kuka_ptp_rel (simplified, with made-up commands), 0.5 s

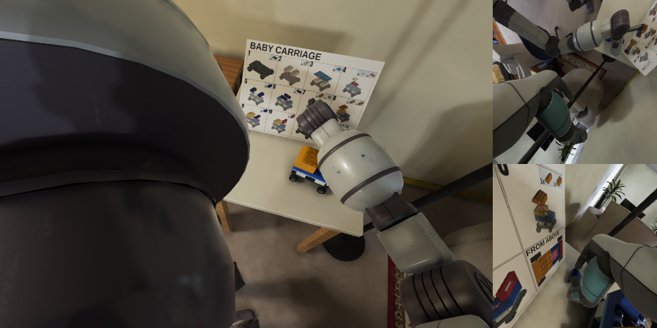R joints 74 -9 -93 80 17 -106 114, 577 298 769, 7 -4 -100, 88 -47 8, 9, tips 24 37 133, 26 79 135, 9 54 93. L joints 22 131 19 121 -42 43 58, 613 270 1408, 90 -3 -44, 36 63 69, 53, tips 22 -8 153, 21 -108 154, 9 -54 93. Torso joints 496. Base. Head 67 62. Camera 130 60 1444, 18 44 -88, 92 -38 0

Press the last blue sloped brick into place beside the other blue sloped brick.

R: PTP_REL {A1 -0.09, A2 -0.07, A3 0.01, A4 -0.15, A5 -0.10, A6 0.06, A7 -0.04}
R: GRIP(3.8)
R: SET_thumb({thumb_x 0.0, thumb_y 3.4, thumb_z 0.5})
R: SET_index({index_x -0.1, index_y -3.5, index_z 1.0})
L: GRIP(53.4)
